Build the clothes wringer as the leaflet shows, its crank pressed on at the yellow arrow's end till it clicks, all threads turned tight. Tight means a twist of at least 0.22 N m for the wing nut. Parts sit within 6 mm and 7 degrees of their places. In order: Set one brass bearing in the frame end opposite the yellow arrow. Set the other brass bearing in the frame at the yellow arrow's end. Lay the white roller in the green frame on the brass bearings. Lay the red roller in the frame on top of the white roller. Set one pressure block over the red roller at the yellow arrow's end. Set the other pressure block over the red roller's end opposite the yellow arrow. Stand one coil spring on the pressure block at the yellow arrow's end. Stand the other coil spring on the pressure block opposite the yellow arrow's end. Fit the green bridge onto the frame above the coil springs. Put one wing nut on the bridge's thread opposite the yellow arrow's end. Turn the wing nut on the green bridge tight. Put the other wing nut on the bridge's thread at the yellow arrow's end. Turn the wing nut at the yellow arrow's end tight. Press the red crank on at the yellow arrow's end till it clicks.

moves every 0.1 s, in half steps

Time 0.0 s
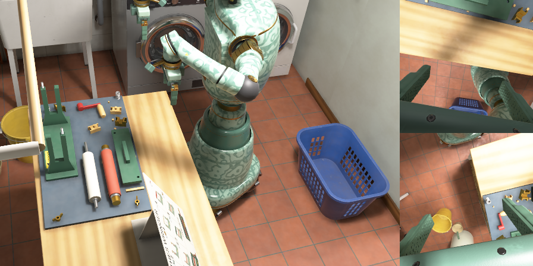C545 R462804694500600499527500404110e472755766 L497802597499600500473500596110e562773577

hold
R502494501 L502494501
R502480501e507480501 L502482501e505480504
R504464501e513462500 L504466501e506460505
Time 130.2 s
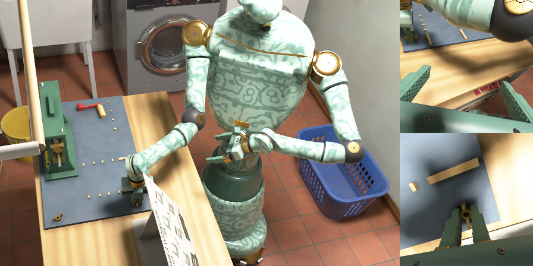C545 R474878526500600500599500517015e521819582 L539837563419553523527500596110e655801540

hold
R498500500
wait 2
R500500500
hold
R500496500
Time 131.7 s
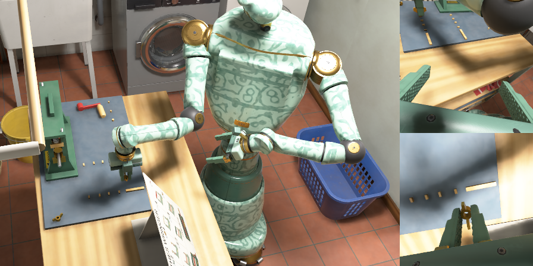C545 R461855538500600499594500534015e519817580 L539837563419553523527500596110e655801540

R427444569502472500500
R427444567502472500500
R427444567500472500500
R427444567500472500500
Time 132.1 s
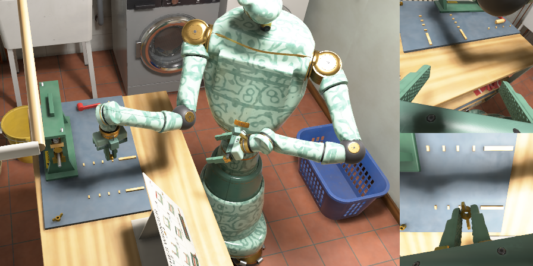C545 R446843552500600499585501552015e511814578 L539837563419553523527500596110e655801540

R429446569502472500500e448466483
R429446567502472500500e449456481
R429444567502472500500e444450483
R429444567502472500500e439450490
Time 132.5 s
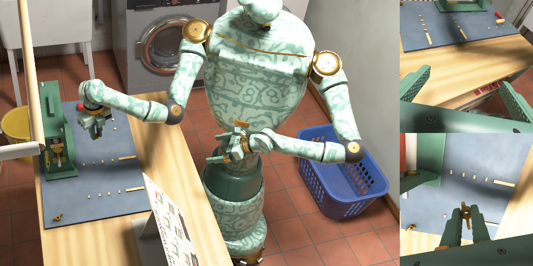C545 R433833564500600500574500567015e500805575 L539837563419553523527500596110e655801540

R429446567502472500500e434450495
R427444567500472500500e431446500
R429444567500472500500e429444506
R429444567502472500500e430444512
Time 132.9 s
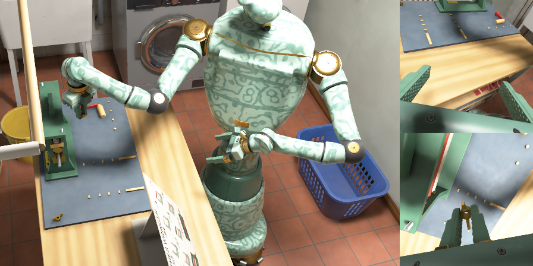C545 R417821580501600500557500582015e485794575 L539837563419553523527500596110e655801540

R427448567502472502500e429446520
R427452569500472502500e427446528
R424458570500470502500e425452540
R422464572500470500500
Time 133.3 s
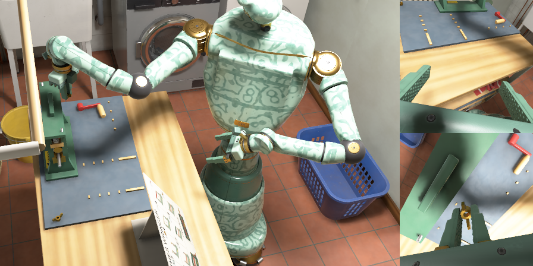C545 R404812592501600500541500591015e470783581 L539837563419553523527500596110e655801540

R420476573500468502500
R420488573500468502500
R422504572500468502500
R427518567500470502500
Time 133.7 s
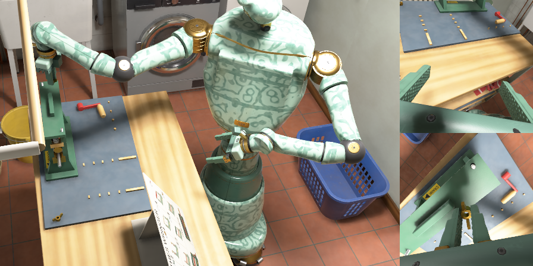C545 R387810607501600500519499598015e454778597 L539837563419553523527500596110e655801540

R442528554500476502500
R460528537500484502500
R480516516
R495506505
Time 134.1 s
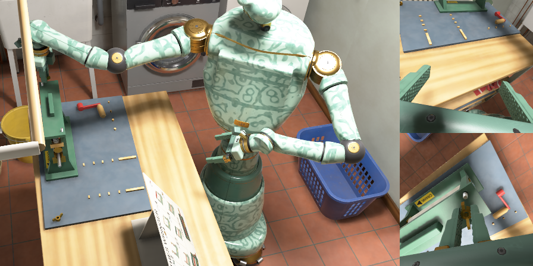C545 R378815616501600500506500600015e448779609 L539837563419553523527500596110e655801540

hold
hold
hold
R487506502
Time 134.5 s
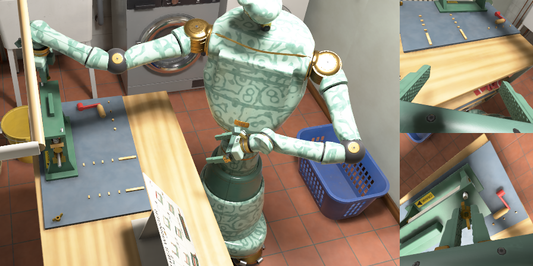C545 R379815616500600500506500600015e448780609 L539837563419553523527500596110e655801540

R479512504
R478514506
R487514505
R493512503
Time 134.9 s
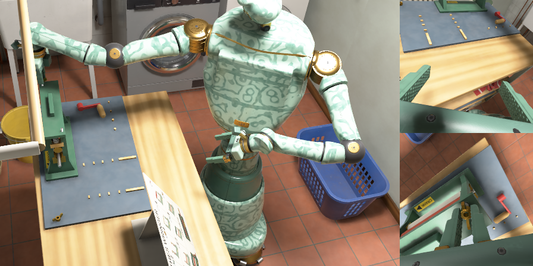C545 R375818617501600500507500600015e445778614 L539837563419553523527500596110e655801540

R498512500
R500514500
R500516500
R500510500
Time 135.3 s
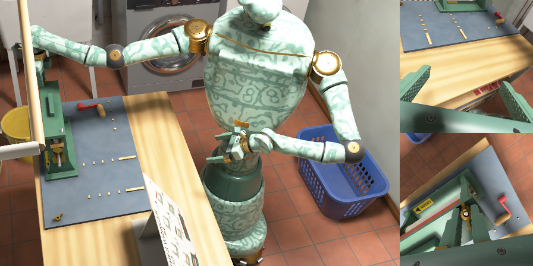C545 R374821617500600500507500600015e445780615 L539837563419553523527500596110e655801540

hold
R500502500 L500500500
hold
R500502500500506500500
R500502500500542502500
R498502500500582502500
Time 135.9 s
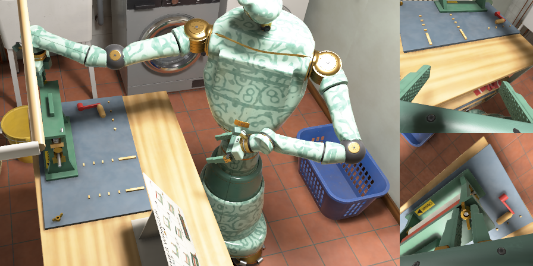C545 R374821617500600500518500598015e445780615 L539837563419553523527500596110e655801540

R498502498500604500500
R498502498500610500500
R498502500500610500500
R500502500500610500500
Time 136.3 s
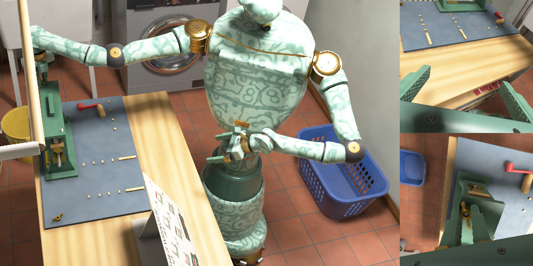C545 R374821617500600500581500559015e445777613 L539837563419553523527500596110e655801540

R500502500500610502500
R500502500500602502500
R500502500500566500500
R500502500500526500540
